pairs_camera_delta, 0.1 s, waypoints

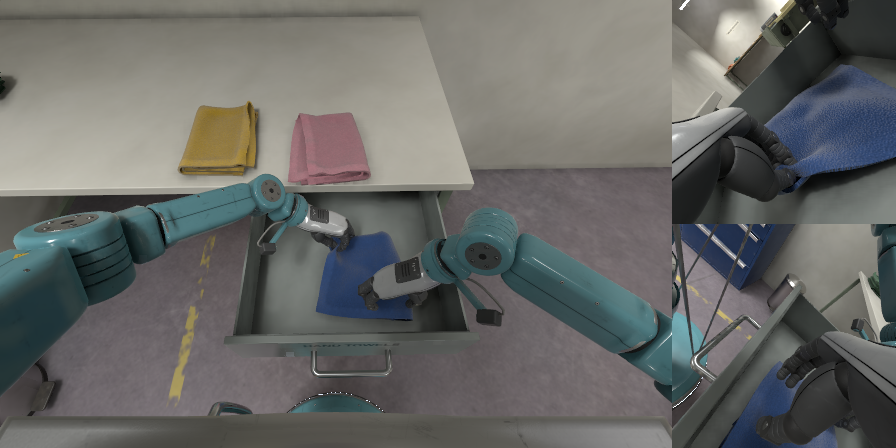R 101 142 562, 6 55 83, -100 1 7, 48, tips 15 15 124, 21 79 125, 4 79 125. L 1 50 715, 17 52 83, -98 13 12, 0, tips 12 -44 122, 21 -54 125, 4 -57 125. Base. Head 0 57. Camera 1323, 0 -54 -84

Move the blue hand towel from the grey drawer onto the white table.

R: position x=-66 y=-3 z=+26 rotation rx=+0.1 ry=+2.8 rz=+2.5 grip=-2 thumb thumb_x=+0 thumb_y=+0 thumb_z=+0 index index_x=+0 index_y=-3 index_z=+0 middle middle_x=+0 middle_y=-2 middle_z=+0 | L: position x=+0 y=+1 z=+0 rotation rx=+0.0 ry=-0.3 rz=-0.6 thumb thumb_x=+7 thumb_y=-24 thumb_z=-13 index index_x=-2 index_y=+18 index_z=-9 middle middle_x=+1 middle_y=+11 middle_z=-5 | base forward=+0 left=+0 turn_left=+0.0 | head pan=+0.0 tilt=-0.5
